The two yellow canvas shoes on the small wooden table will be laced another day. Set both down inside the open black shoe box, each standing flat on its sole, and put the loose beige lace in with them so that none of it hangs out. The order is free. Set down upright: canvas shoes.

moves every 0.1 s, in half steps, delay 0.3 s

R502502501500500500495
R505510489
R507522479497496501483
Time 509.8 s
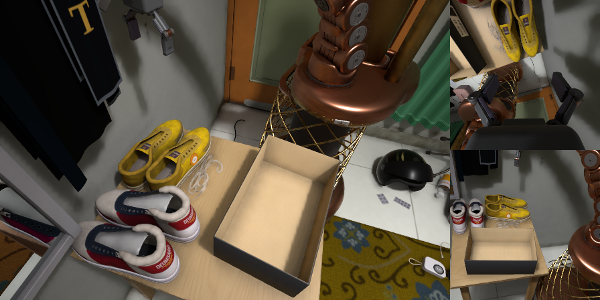C550 R459577390500600500419500559096e519503407

R513540466494492504500
R516556455490490507478
R522572442489488506500
R523582434486486507473
R527588431483486508500
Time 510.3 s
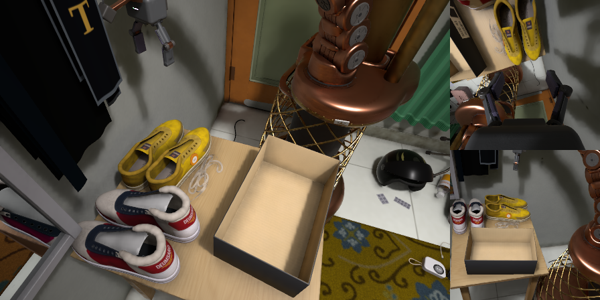C550 R461583387498600497417500556078e520503407

R527588431483486508477
R524590432484486506500
R523596436485488504489
R516598441487490505500
R512602448489492504496
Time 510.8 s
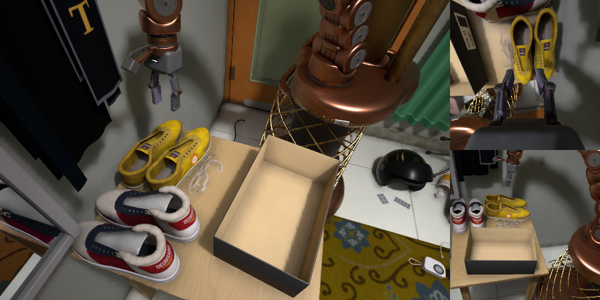C550 R467605370494599484411502546038e521510403

R506594457
R501580468497498503500
R498564475
R500546485
R500524491497500501500
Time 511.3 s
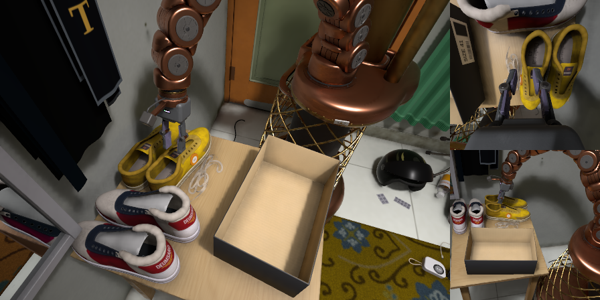C550 R470630358493597476408504539030e515525396

R501510494
hold
hold
hold
hold
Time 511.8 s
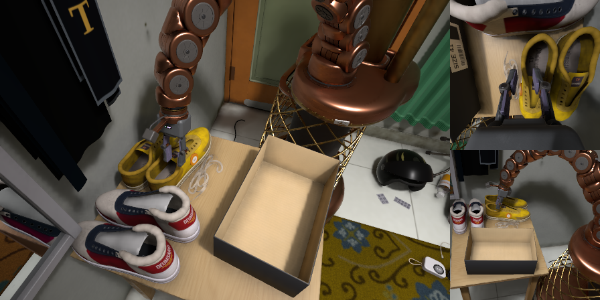C550 R469638355493597475408503539030e512533393

hold
R502502495
R503502493
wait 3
R501514494
R499528488
R498542486
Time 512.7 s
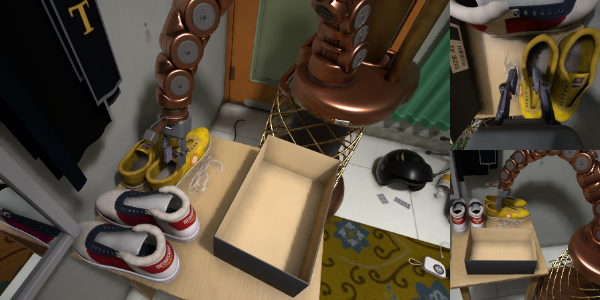C550 R470638355493596475408503539030e512533392

R498552484
R498554484
R496548485
R497536488
R500526491499500502470
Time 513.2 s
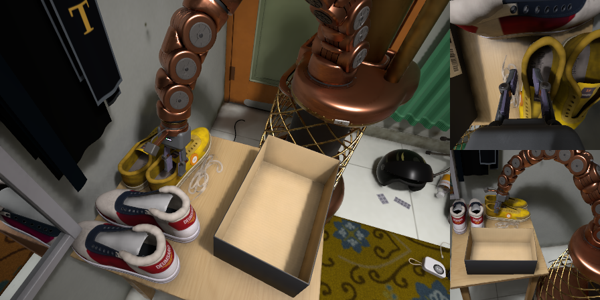C550 R469648352494597475408504539030e509539390

R501514494
R501506494
hold
R502502496
hold
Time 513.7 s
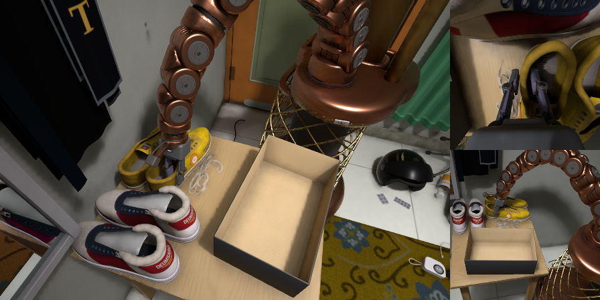C550 R468654351493596475408503539018e507546387

hold
hold
R504488502
R506470507
R506446511503500499500
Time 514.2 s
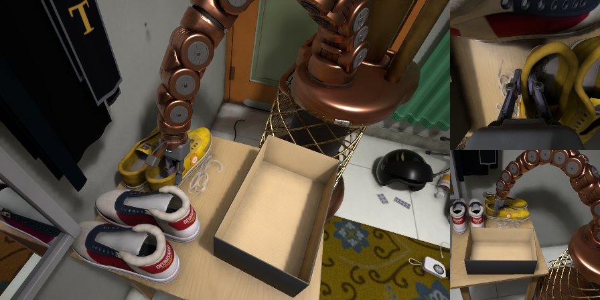C550 R468655351493596474408503539011e507546387

R507428514
R508412517
R507406519
R510416518
R507428514
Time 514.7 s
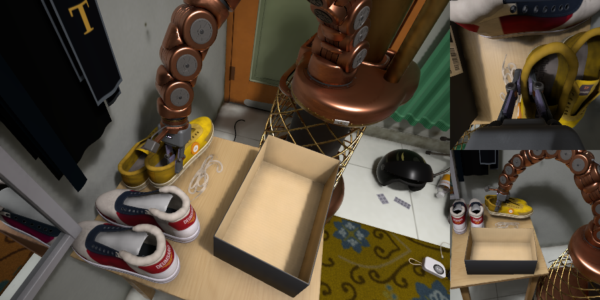C550 R469642354493596474408503539011e510538391

R506452507
R505470504
R503484499
R501492498
hold
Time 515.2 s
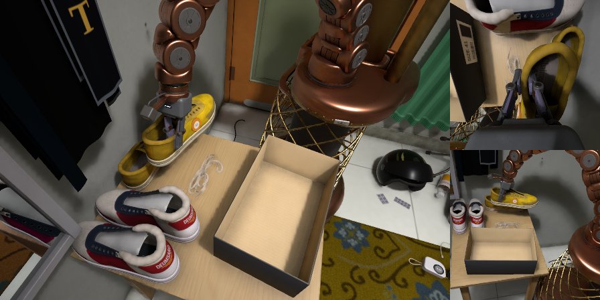C550 R470625359493596474408504539011e516523398

hold
R505484498
R511466500
R525450494
R541446481
R565456459502498496500
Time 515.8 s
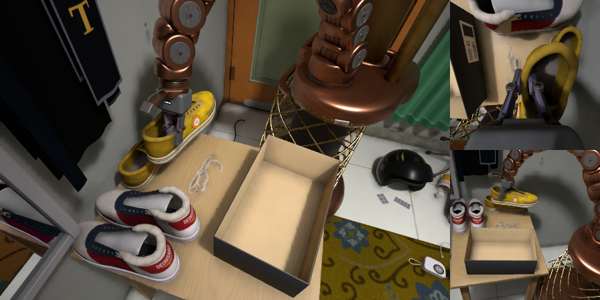C550 R471621359493596474408504539011e517521399

R580472440
R588490428500498496500
R588500426500498496500
R587504423501498494500
R587504423
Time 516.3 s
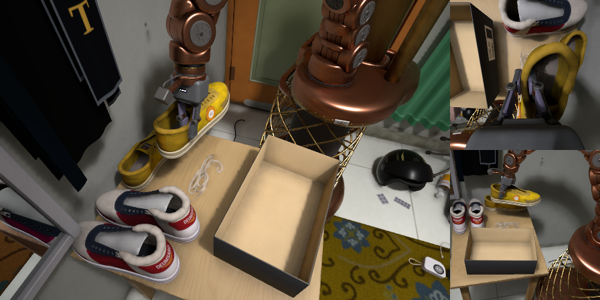C550 R483610353494596474408504539011e529512396

R587504425500500496500
R587504423
R587504423500498496500e526504468
R587504425500498496500e526504468
R585506424500498496500e527504470
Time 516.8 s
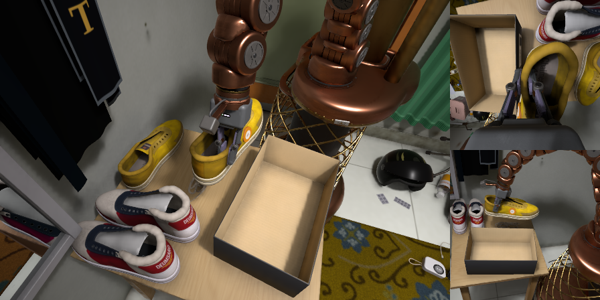C550 R504610336497596473408508539011e543511382

R581508423500498496500e527504470
R576512425500498496500e529504474
R569516430498500495500e529506474
R553526441
R532536453500500496500
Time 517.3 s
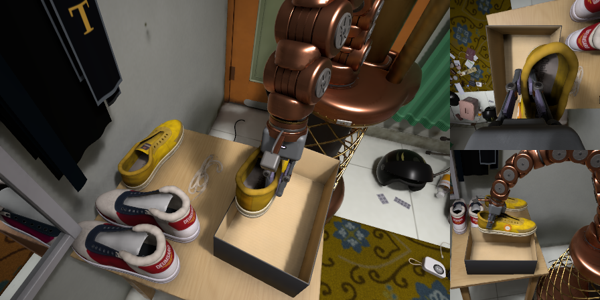C550 R530610315499596472408510538011e557513368

R514536469
R514526480
R511514490
hold
R501502498
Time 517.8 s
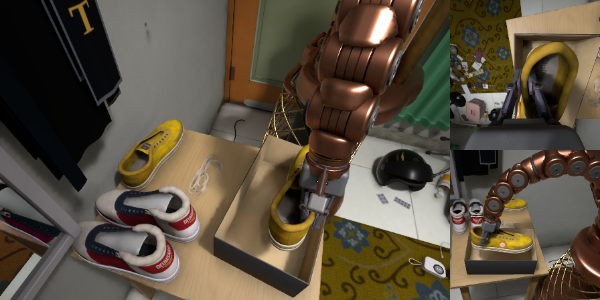C550 R544616302502595470408513538011e563519358

hold
hold
hold
R501502498
R498504499
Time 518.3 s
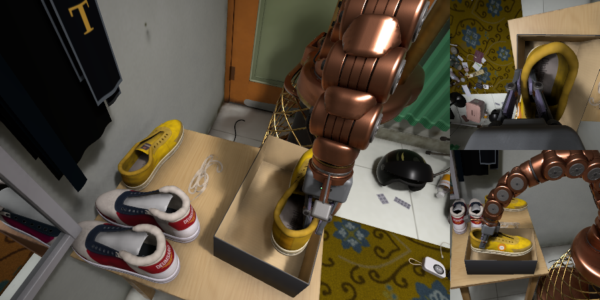C550 R546617300502595470408513538011e563520357

hold
hold
hold
R501516498
R501536498
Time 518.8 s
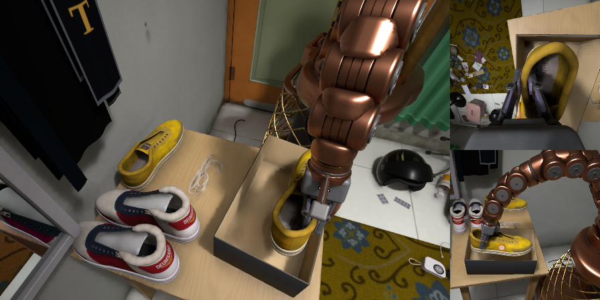C550 R546618301502595470408514538011e563521357

R503556497
R504566495
R504572495
R504574495
R504572495
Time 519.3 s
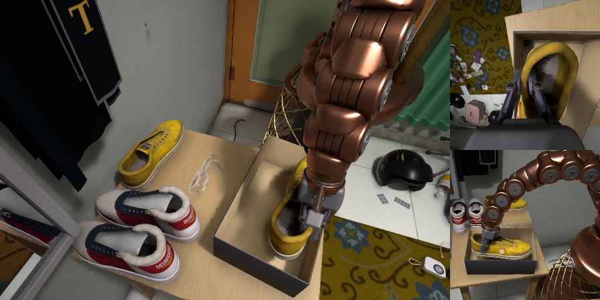C550 R546627301502595470408514538011e561525355

R503566497
R501558498
R502552501
R502540501
R499526497
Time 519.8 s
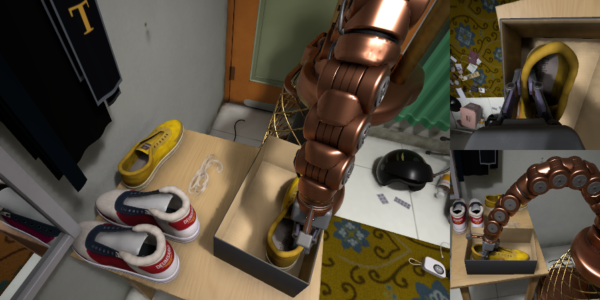C550 R547645300502595470408514538011e558537348

R499514497503500499500
hold
hold
R501502498503500499500
hold
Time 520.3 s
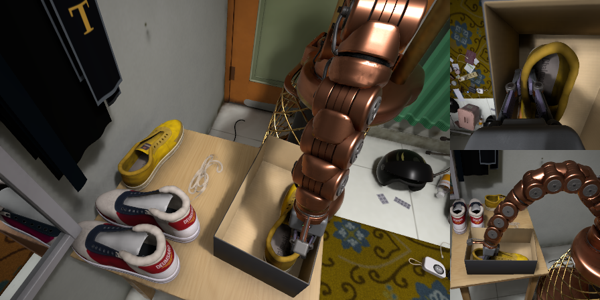C550 R548652300501596471408513538011e557544345

hold
R498502499
R501502498
hold
hold
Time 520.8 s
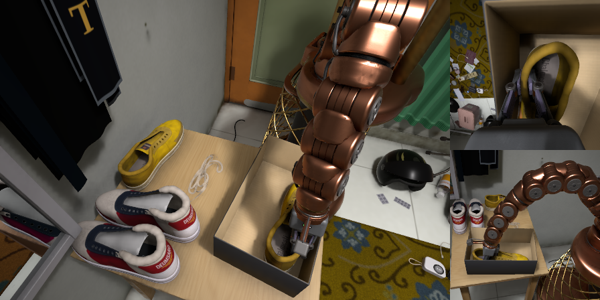C550 R548652300502596471408513538011e557544345

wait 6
R501504498500500500510
R501504498500500500508
hold
hold
hold
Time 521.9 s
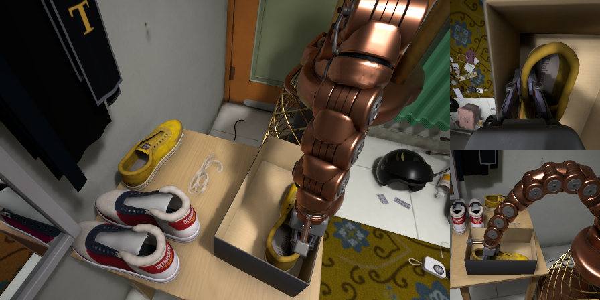C550 R548652300502596471408513538011e558544345

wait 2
R497488503498500499500
R497472507
R501448513
R503432517502500501503
R503414523
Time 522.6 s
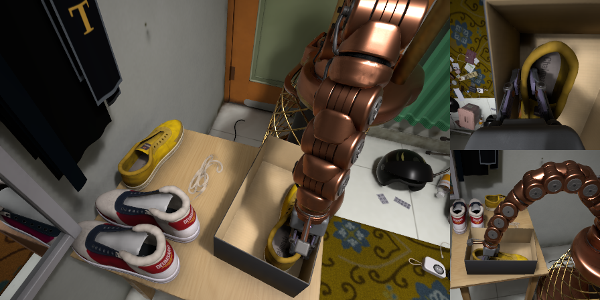C550 R548651300502596471408513538019e557543346

R498406530500500500503
R477418547500500500500
R451438559499500502500
R433468571500500504500
R421488572500498504500
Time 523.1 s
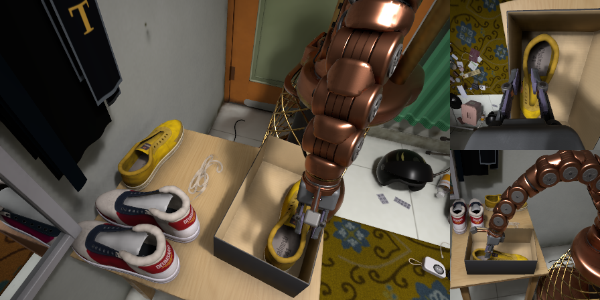C550 R548632306501595470408513537024e561527356

R415500571499498506500
R413504571499498506500
R415504571499500506500
R415504571499500506500
R415504571499498506500
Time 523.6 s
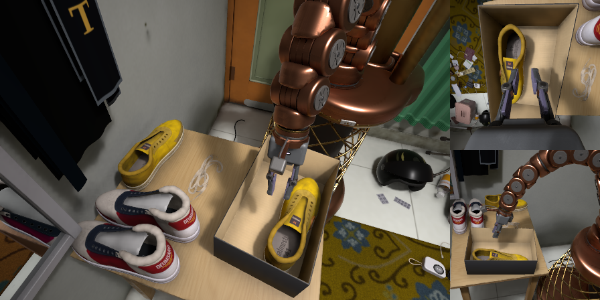C550 R531622324498595467407511536024e549518374

R414504569499498506500
R412502568499500506500
R411502565499500506500
R409504560499498506500
R406504552
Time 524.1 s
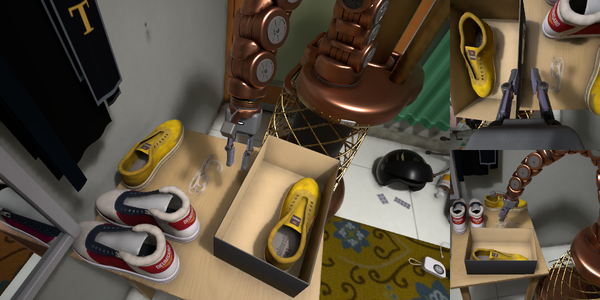C550 R508622344494594465407507535024e533519392

R402502546500500504500
R402502541
R404504538
R405506530
R417526519
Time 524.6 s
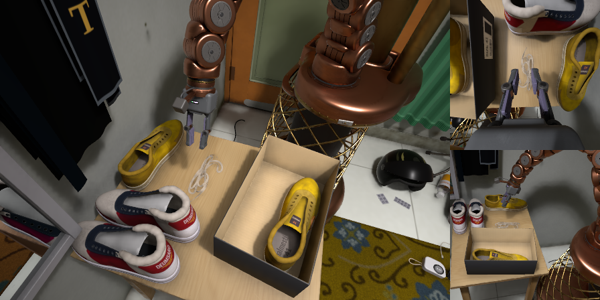C550 R482623359491593463406504534024e519522408

R424542507
R435558497
R454564490
R471548487
R488532488
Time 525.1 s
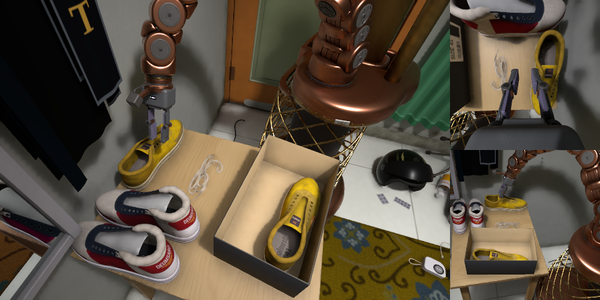C550 R457628366491593463406504534024e506531411

R493516492
hold
hold
hold
hold
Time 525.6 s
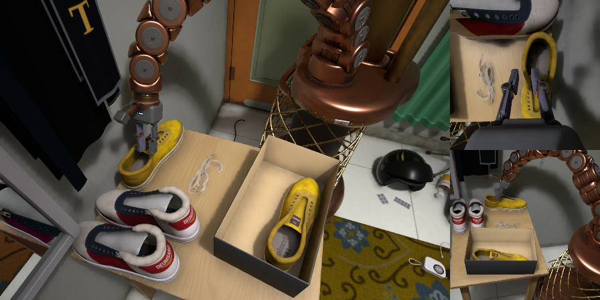C550 R449639365490593464406504534024e500541407

hold
R502502496
R502500495
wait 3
R501514492
R499526487
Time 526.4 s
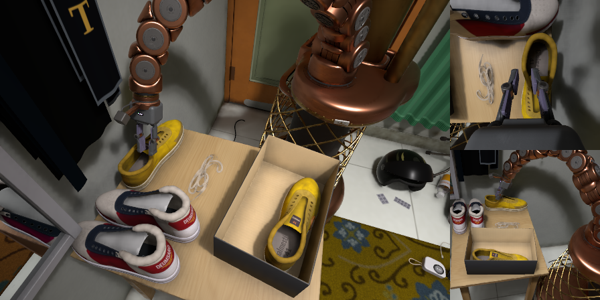C550 R449639364490593464406503534024e500541407

R497542483
R496550480
R496552479
R499546478
R501538483
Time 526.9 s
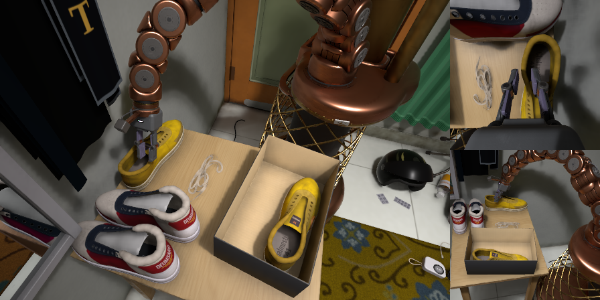C550 R448645362490593464406503534024e499545405

R503528488500500500476
R501514494
hold
R501502498500502500500
hold
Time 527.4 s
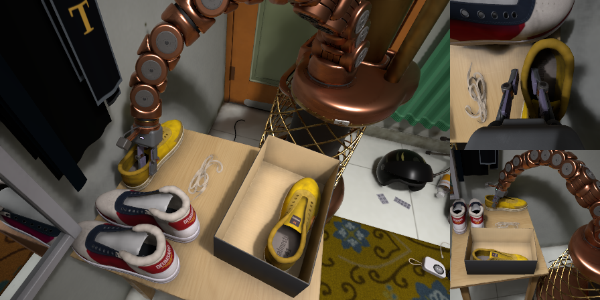C550 R447654358490593464406503534023e497554399

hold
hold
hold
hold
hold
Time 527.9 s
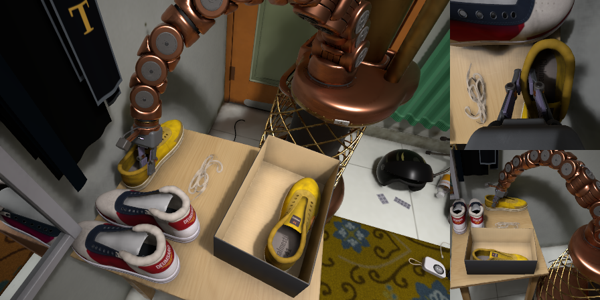C550 R447654358490593464406503534013e497554399

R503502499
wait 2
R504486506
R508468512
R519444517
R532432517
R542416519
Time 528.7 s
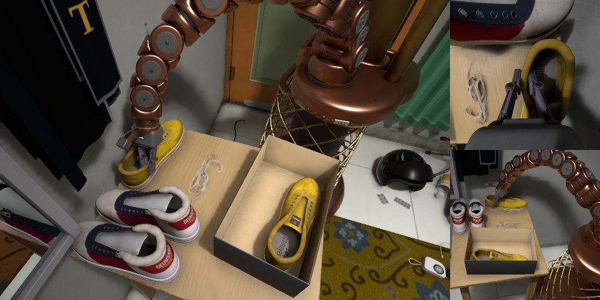C550 R447654359490592463406504534013e497553400

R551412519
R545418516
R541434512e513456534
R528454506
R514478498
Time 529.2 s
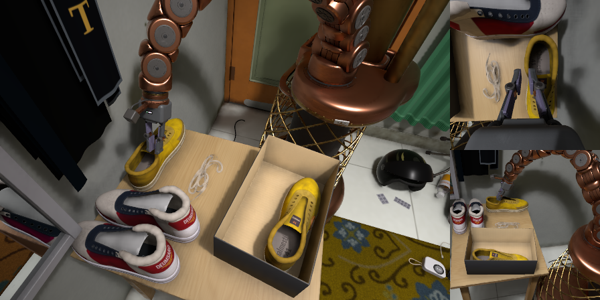C550 R456634365489592464406502535012e505535410

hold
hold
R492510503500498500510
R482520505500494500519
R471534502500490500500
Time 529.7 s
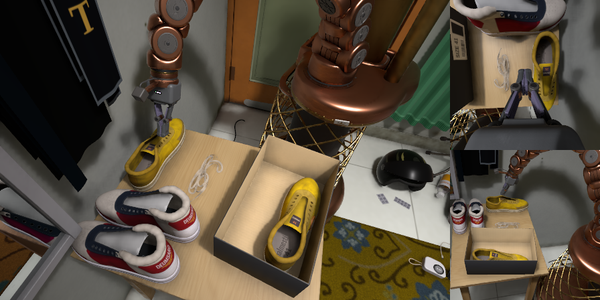C550 R462624367490593464406503535000e511525413

R467544496500490500519
R473550492500492500500
R483548488500494500500
R489536486
R496528489
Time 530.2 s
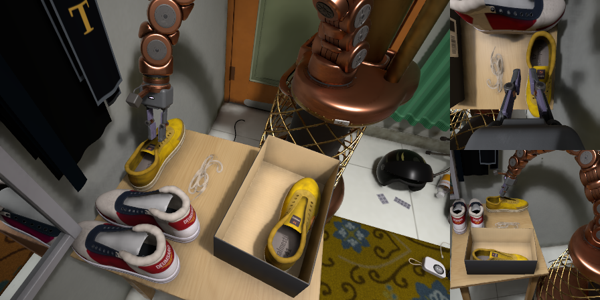C550 R456630368492593463404503529021e505532413

R501514492
hold
hold
R502502496
hold
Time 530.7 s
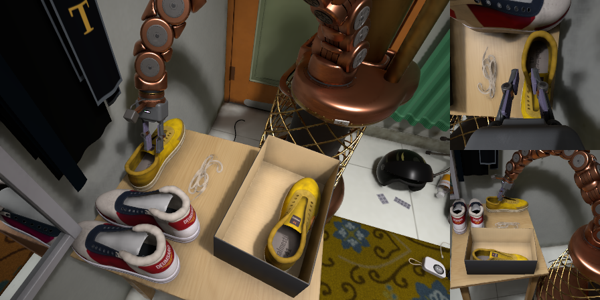C550 R453639366493593463404504526024e501539410

hold
hold
R501500494
hold
R502502495
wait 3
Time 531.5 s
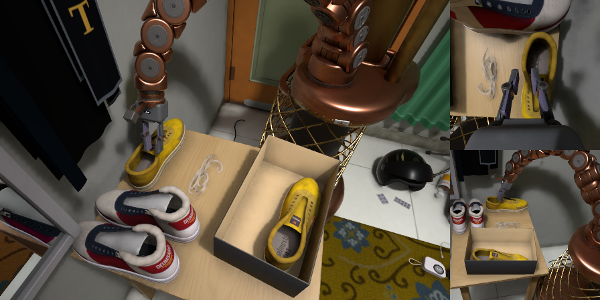C550 R453638366493593463404503526024e501539410

R500512491
R499526487
R499540482
R498548479
R498552475
R499550478
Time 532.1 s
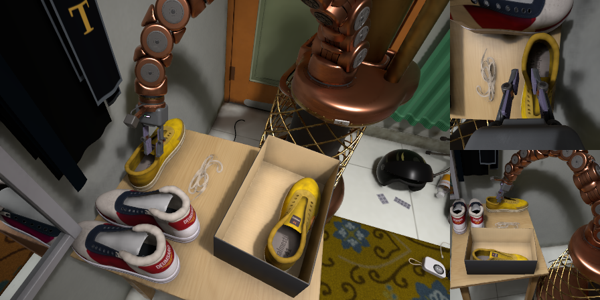C550 R453642364493593463404503526024e500541408

R498536484
R499522488499502502476
R499514493
hold
R502504496
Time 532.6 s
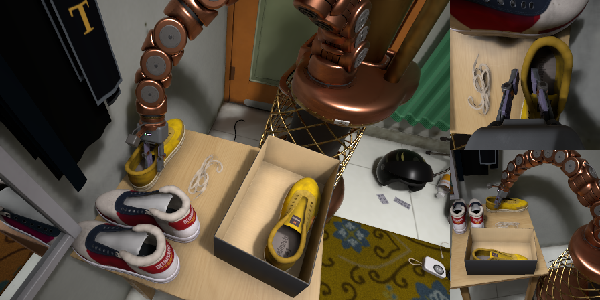C550 R452653360493593463404504526024e498551403

hold
hold
hold
hold
R503486503
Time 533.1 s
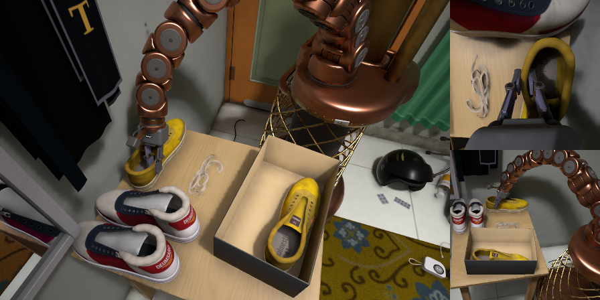C550 R452654359493592463404503527013e498552402

R507468510
R517444516503500499500
R529428519
R541414521
R546408519
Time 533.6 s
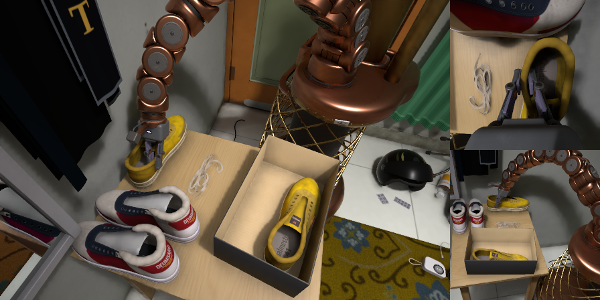C550 R453651361492592462404503527013e498550404

R545416516
R536430512
R527452508
R521466503
R512484499
